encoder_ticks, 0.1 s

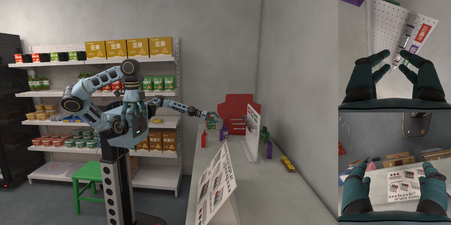R joints 19 137 11 98 -37 111 104, 302 -364 462, 0 0 -100, 0 100 0, 112, tips 19 -66 131, 19 66 131, -19 66 131, -19 -66 131. L joints 76 105 -92 108 -39 -2 -34, 534 520 227, 97 -2 -24, 24 30 92, 19, tips 19 18 131, 19 -17 131, -19 -18 131, -19 17 131. Torso joints 704. Base. Camera 740 -1081 701, -35 90 -25, 93 35 -4
2265,3612,2175,3158,1629,3305,3235,112,19,-66,131,19,66,131,-19,66,131,-19,-66,131,2915,3247,1005,3277,1605,2024,1660,19,19,18,131,19,-17,131,-19,-18,131,-19,17,131,704,0,0,2048

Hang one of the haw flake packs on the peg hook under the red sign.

2265,3612,2176,3157,1628,3306,3234,112,19,-66,131,19,66,131,-19,66,131,-19,-66,131,2620,3327,1314,3282,1586,2247,1781,20,19,18,131,19,-18,131,-19,-18,131,-19,18,131,704,0,0,2048
